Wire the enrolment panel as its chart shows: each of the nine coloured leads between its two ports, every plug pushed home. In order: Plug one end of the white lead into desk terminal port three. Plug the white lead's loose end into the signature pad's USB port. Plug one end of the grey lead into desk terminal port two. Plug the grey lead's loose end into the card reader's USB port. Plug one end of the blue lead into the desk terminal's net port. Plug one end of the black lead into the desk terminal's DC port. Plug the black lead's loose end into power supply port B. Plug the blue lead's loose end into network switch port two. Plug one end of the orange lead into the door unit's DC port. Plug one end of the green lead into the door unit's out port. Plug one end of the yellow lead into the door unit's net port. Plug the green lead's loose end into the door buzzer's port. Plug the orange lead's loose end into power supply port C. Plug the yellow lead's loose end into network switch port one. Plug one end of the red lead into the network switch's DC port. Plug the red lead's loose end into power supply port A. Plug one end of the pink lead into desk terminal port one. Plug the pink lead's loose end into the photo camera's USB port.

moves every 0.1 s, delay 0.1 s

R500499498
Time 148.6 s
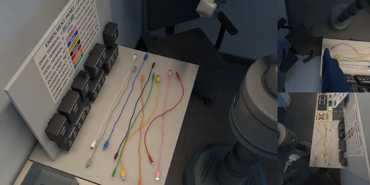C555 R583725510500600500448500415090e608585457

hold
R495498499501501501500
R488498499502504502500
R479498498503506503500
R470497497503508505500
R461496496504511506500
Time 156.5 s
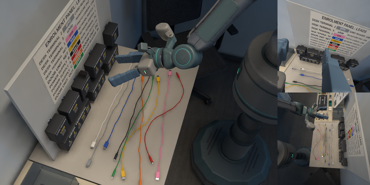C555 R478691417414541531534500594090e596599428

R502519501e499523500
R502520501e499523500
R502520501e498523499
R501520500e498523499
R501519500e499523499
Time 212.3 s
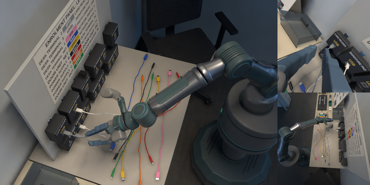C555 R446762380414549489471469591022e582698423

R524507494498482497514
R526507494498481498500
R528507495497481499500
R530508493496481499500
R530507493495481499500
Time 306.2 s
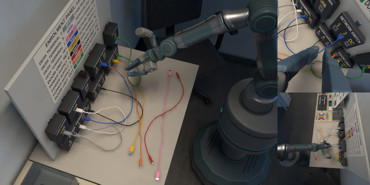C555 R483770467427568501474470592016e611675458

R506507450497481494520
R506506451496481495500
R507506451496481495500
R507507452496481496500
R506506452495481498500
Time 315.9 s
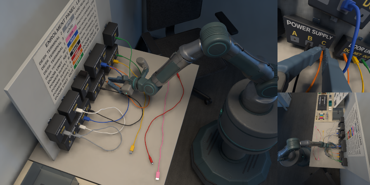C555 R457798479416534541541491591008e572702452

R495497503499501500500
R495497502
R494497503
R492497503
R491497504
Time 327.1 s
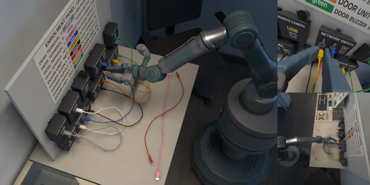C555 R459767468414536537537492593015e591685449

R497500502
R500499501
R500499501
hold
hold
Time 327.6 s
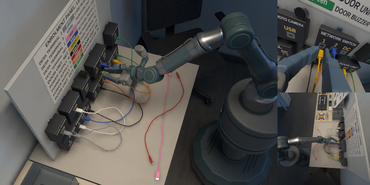C555 R457768469414536537537492593015e588687449

hold
R499499502500501498500
R496498503499502495500
R494498504499501494500
R494497503498500495500
R495498503
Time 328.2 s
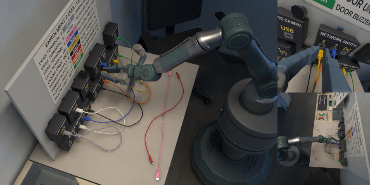C555 R455768470417541539538491592015e587688449

R495498502499500499500
R495499502
R495498502
R495499503
R494499503
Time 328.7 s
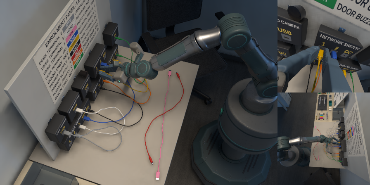C555 R453768470418544537537491592015e586689450

R495499503
R493499504
R491499504
R490499505
hold
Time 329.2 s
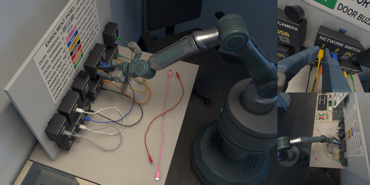C555 R450768471418544537537491592015e584691450

hold
hold
R497498502
R500499501501501501510
R500499501501501501507
hold
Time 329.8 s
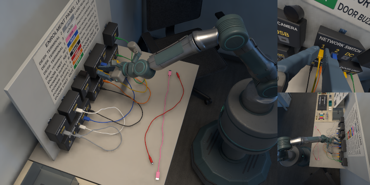C555 R450768471419544538538491592015e584691450

R502497500
R503495500
R509486497
R517478494499501501500
R531475494497504502500
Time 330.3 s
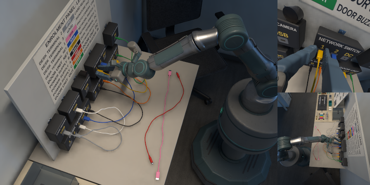C555 R451766471419544538538490592022e585690450

R542483498495508502500
R549496506494511501500
R551509513495513500500
R552518518495515500500
R552520518496515500500
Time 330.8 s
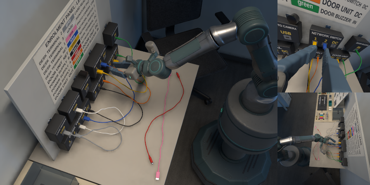C555 R471761472423544546551498586022e600680449

R552520518497515499500
R552520519497515499500
R552520519498516500500
R552521519499516500514
R552521519500515500500
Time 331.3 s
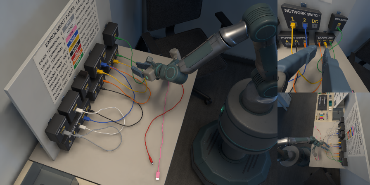C555 R497772480437547562571503570022e607677448

R552520519501515499500
R552520519502515499500
R552520518503514499500
R552520519504514499500
R553520519505514499500
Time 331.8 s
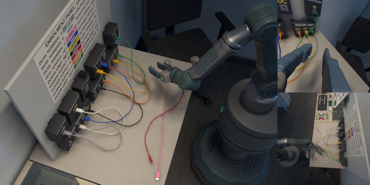C555 R523782489454545576586502551036e608676447

R552522519506514498500
R550523518507513497500
R543525515507511495500
R534527512507509494500
R520525507506506494500
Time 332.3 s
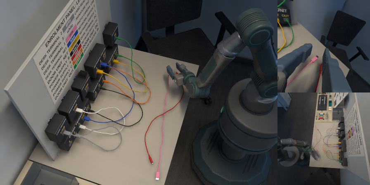C555 R548793497473538589595494531036e599681445

R509521503504503495500
R503512500
hold
hold
hold
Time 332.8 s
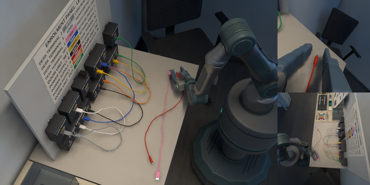C555 R553802499481534592596486525036e588688443

hold
hold
hold
R501500501
hold
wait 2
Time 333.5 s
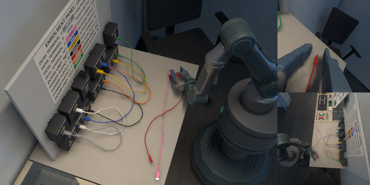C555 R553802499481534592596486525036e588688443

R498505497500500500480
R496511495500499500500
R496513496
R499510499
R501507500
R501506500
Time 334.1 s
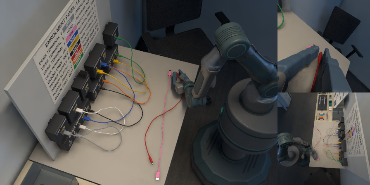C555 R551807498480534592596486526016e583693441

R501506500
R501505500
hold
R502504500
hold
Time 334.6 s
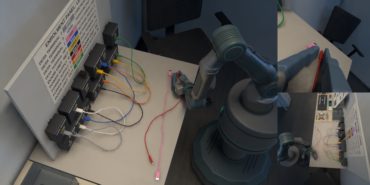C555 R551809497480533592596487526015e581694441

hold
hold
hold
R502504500500499498485
hold
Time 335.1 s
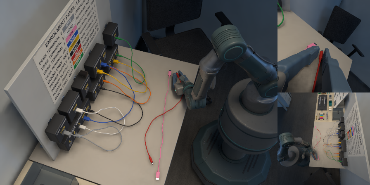C555 R551809497479533592596487526015e581694441

hold
R505503500499501498500
hold
hold
R505496500498500499500
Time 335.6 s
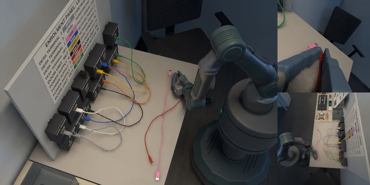C555 R550809497479533592596487526009e580695440

R505483500497498501500
R495467499496495505500
R481459498494491508500
R466460497493488509500
R455466495493486509500
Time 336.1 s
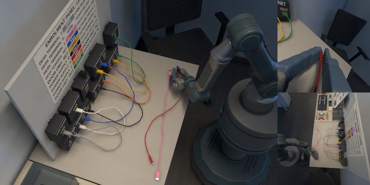C555 R546797497469538587593496535009e593684444

R449471494495485508500
R447474493496484506500
R446474494498484504500
R446474493499483503500
R446475493500483503500
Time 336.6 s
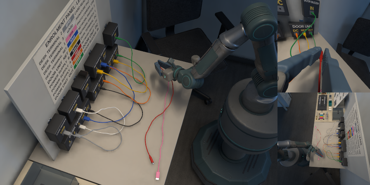C555 R519783494444540573581508558009e606678450

R447475493502483502500
R447475493503483501500
R447476493504483501500
R447476493505483500500
R447477494507483500500
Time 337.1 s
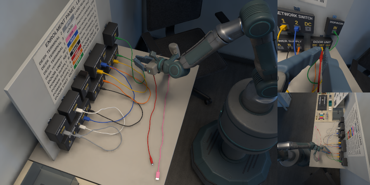C555 R491771491424536555561506579009e605678454

R448480494508484499500
R452487496508485498500
R461496498507488498500
R475507501505492498500
R487511502502496498500
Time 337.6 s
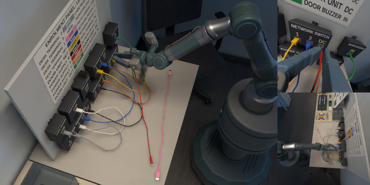C555 R467765490414533539539493592009e596682457

R493507502
R497501502
R499499501
hold
hold
hold
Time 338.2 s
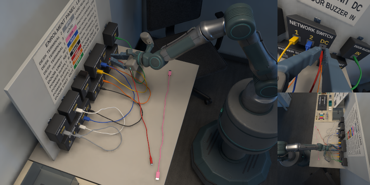C555 R464768490414534538537492592009e592685459

R496498503500502500500
R491497504500504500500
R490498504
R492498503500502500500
R495497503
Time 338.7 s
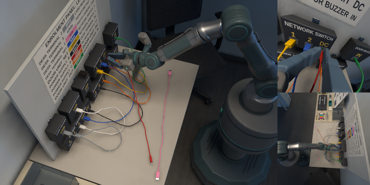C555 R460768492415534541541491591009e590687458

R495498502
R494498503
R493498503
R492498503
R490498504
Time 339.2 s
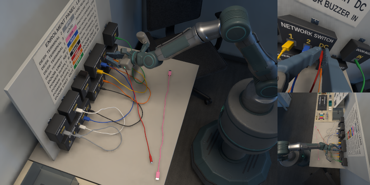C555 R458767492416535541541491591009e588688459

hold
hold
R497498502
R499498501500500501510
R499498501500500501508
hold
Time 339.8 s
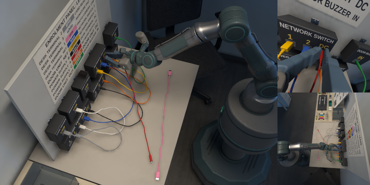C555 R457768493416536541541491591008e587688459

hold
R502497499
R508487496
R516477492501498499500
R525473484501494495500
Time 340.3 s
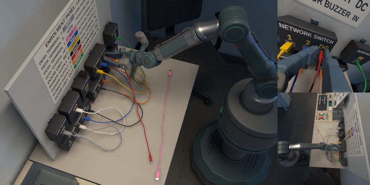C555 R458767493416535541541491591017e588687459

R528481476502489491500
R524492469502486489500
R518502466502485488500
R514508464502484488500
R514510464502484489500
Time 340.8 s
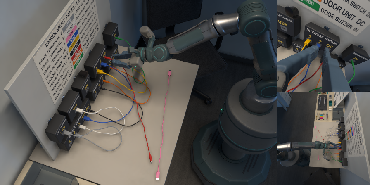C555 R469760480415546527522484596017e603679456

R515511464502483490500
R514511464501483490500
R513511465501483491500
R513509465501482492500
R513509465501482493500
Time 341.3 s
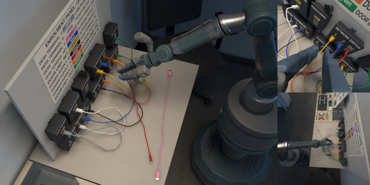C555 R475766461420560504490480597017e607677455

R513508465500482494500
R513509465499481495500
R513508465499481495500
R513508466499481495500
R514508466499481496519
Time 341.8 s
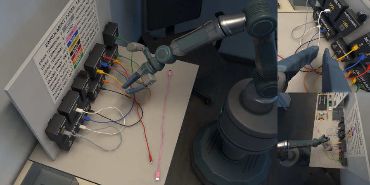C555 R481771443430569480457482588017e607677454

R514508467498481497500
R514507467498481498500
R513507467497481498500
R514507467497481498500
R513507468496481499500
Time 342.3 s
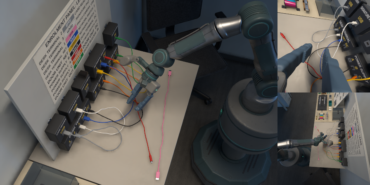C555 R487776425445571457429487569036e603679453

R513506468496482500500
R514505468495482501500
R514505468494482501500
R513505469493482501500
R513505469493482502500
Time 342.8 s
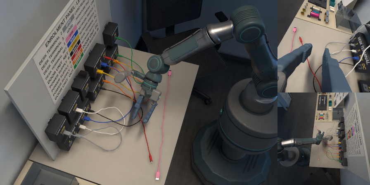C555 R493779408462568437411491544036e596682452

R514505469493482502500
R514504470492482503500
R514505470492483503500
R513504471491483503500
R513505471490483503500
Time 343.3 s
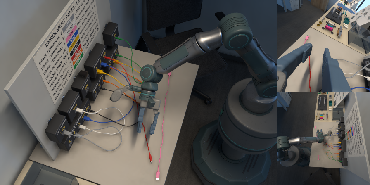C555 R499783392482558420402490515036e586689449

R512508472490484504500
R513512473489485504500
R513518475489486502500
R509527482490489500500
R506534490492492498500
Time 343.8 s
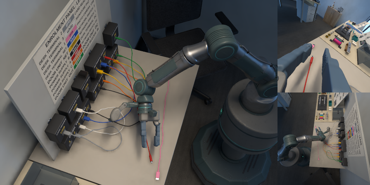C555 R504788377503542410402485489036e574700445

R504531497494495498500
R502523499496497498500
R502512501
hold
hold
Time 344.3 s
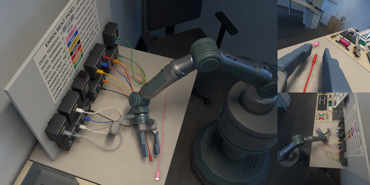C555 R506802375513534407403486481036e564713443

R501498500
R502499500500501500480
R506504501
R509509502500501500500
R508512502500501500500
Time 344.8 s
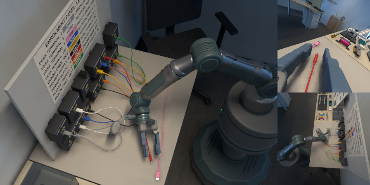C555 R507803375512534407403486482034e564713443

R505510502
R503508501
R502507501
R502506500
R501504500
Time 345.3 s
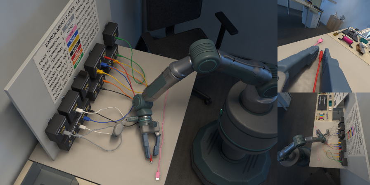C555 R509809375511534406402486483016e563715443

R501504500
hold
hold
hold
hold
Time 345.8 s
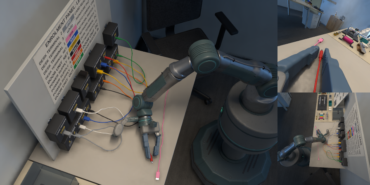C555 R509809375512533406402487483015e562716443

R501504500501500501485
hold
hold
hold
hold
hold
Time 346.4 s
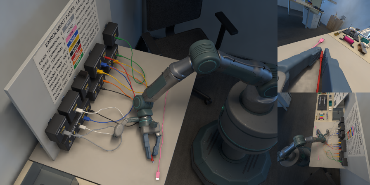C555 R509809375512533406402487483009e562716443

R498496500
R498483500503502502500
R499465501506504502500
R500452504508507503500
R497455508510510502500
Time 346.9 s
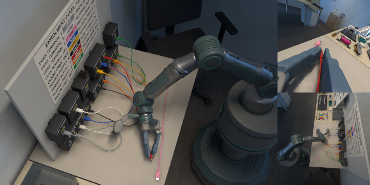C555 R508801376508538408402486486008e566710443

R494466512512512500500
R492479516512514498500
R491487518512515497500
R490492519511516497500
R490494520510517497500
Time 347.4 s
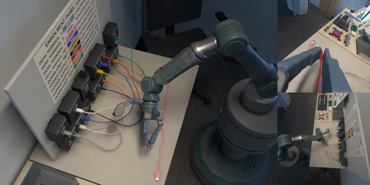C555 R504788383488556418401490507008e583692445

R491495521509517497500
R491495521509517497500
R490495521509518498500
R489495521508518499500
R490495522507518499500
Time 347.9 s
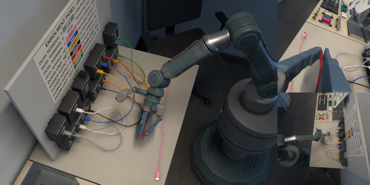C555 R499786394468568434407491536008e593685446

R490494522506519499500
R490493522506519500500
R490493522505519501500
R490492523504519502500
R490492524503519503500
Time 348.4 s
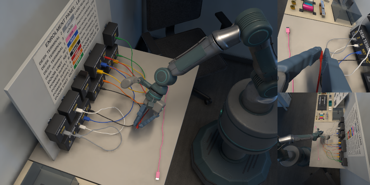C555 R493784405450574455424487563008e600680446

R490491524503519504500
R490490523502519504500
R490490523501519504500
R490490523500519505500
R490490524500519507500
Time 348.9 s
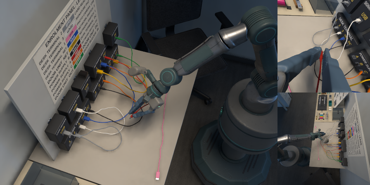C555 R488780417434571477450481585008e606678446

R490489524500518507500
R491488524499518508500
R491488524498517509500
R491487524498517510500
R490487524497516510500
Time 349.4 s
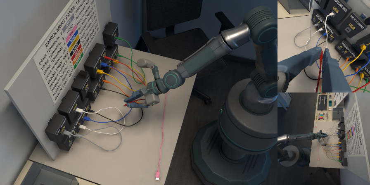C555 R482774429421561499482478596008e607677445

R490488524497516510500
R490488524497515511500
R488492524496515512500
R484499525496515512500
R478511524497514510500
